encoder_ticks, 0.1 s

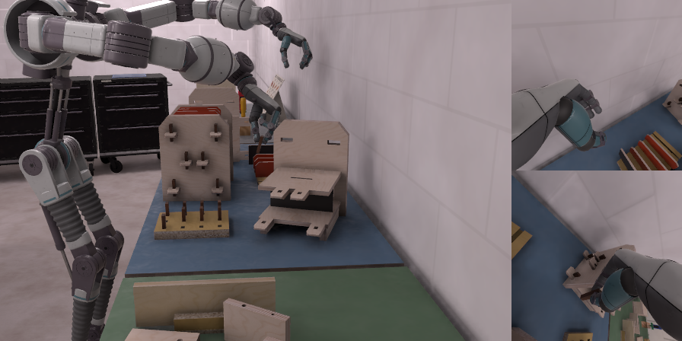R joints 99 38 -99 100 44 -91 62, 746 -211 222, -12 -48 -87, 99 -11 -7, 0, tips 21 46 153, 25 70 155, 9 56 78. L joints 129 60 -122 86 117 -38 22, 812 356 416, -1 -47 -88, -100 2 -1, 42, tips 21 -27 153, 34 -89 154, 9 -89 154. Torso joints 541. Base. Camera 960 -1846 565, -14 95 -26, 99 14 -1
3177,2478,916,3183,2549,1007,2749,0,21,46,153,25,70,155,9,56,78,3514,2726,661,3021,3381,1617,2300,42,21,-27,153,34,-89,154,9,-89,154,541,0,0,2048

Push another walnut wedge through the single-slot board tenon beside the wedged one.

3164,2409,919,3050,2567,1033,2716,0,24,63,147,27,54,149,9,56,78,3514,2727,661,3022,3381,1617,2300,42,21,-27,153,34,-89,154,10,-89,155,542,0,0,2048
